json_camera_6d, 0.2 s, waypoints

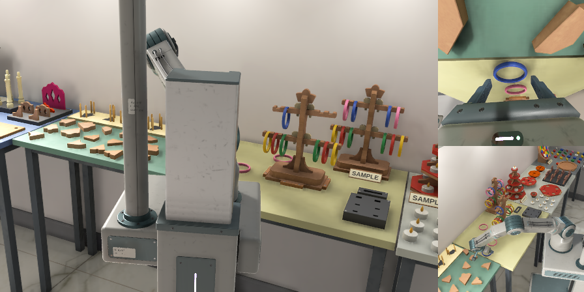R -26 43 1736, 51 85 13, 32 -33 89, 86. Base. Camera 692, 4 -93 -36
{"arm": {"position": [-0.026, 0.043, 1.736], "rotation": [-0.799, 0.409, 0.441, 0.324, -0.325, 0.888], "gripper": 0.086}, "base": [0.000, 0.000, 0.000]}

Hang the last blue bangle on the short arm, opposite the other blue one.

{"arm": {"position": [-0.027, 0.055, 1.740], "rotation": [-0.793, 0.416, 0.445, 0.332, -0.319, 0.888], "gripper": 0.086}, "base": [0.000, 0.000, 0.000]}
